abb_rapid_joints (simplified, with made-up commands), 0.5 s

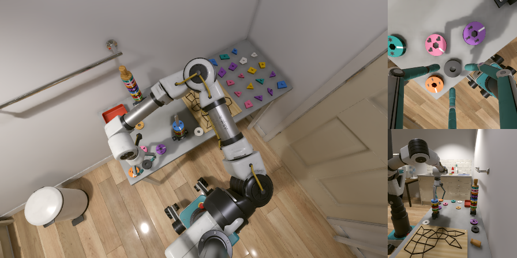R joints 121 17 -116 106 -73 67 70, 448 41 820, 0 0 -100, -99 -17 0, 64, tips 0 -38 199, 33 19 200, -33 19 200. Torso joints 227. Camera 162 -40 1722, 27 -23 -93, -64 -77 0
MoveAbsJ [121.5,17.5,-116.0,105.7,-73.5,67.0,70.4], v10, fine, tool0;
g_MoveTo 63.6;
Set_thumb [0.0,-38.4,199.3];
Set_index [32.9,19.1,199.5];
Set_middle [-33.0,19.0,199.5];
Set_torso [226.7];

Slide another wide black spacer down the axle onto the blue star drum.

MoveAbsJ [118.3,16.5,-118.0,105.3,-77.0,64.4,71.2], v80, fine, tool0;
g_MoveTo 64.1;
Set_thumb [0.0,-37.9,199.3];
Set_index [33.2,19.3,199.6];
Set_middle [-33.6,18.7,199.6];
